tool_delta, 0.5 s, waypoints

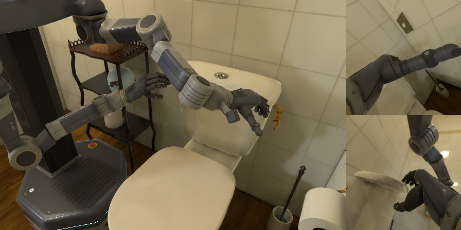R -38 445 812, 93 28 22, 32 -93 -15, 73, tips 15 2 124, 21 91 125, 4 91 125, -12 92 122, -27 91 108. L 239 434 586, 41 90 17, -82 44 -36, 68, tips 122 -1 31, 21 -86 126, 4 -82 126, -12 -81 122, -27 -75 109. Camera 736, 0 58 82, 100 0 0

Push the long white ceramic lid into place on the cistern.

R508480520506500505499t500500500i500501500m500500500r500500500l499500500 L460507503501495490499t500501500m500500500r500500500l501500500
